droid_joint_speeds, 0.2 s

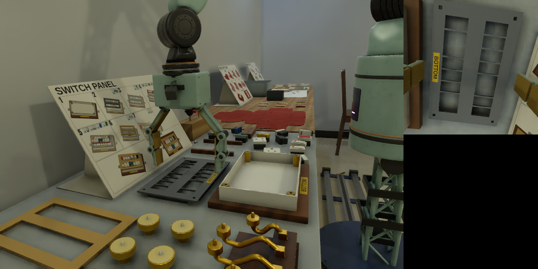R joints -45 56 101 0 23 -44, 585 563 39, 0 0 -100, 100 -2 0, 165. Torso joints 224. Base. Camera 291 1153 304, 37 -89 -26, -93 -38 -5

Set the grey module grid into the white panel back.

[0.00, 0.06, -0.01, 0.00, -0.05, 0.00, 0.06, 0.000, 0.000, 0.000, 0.00]
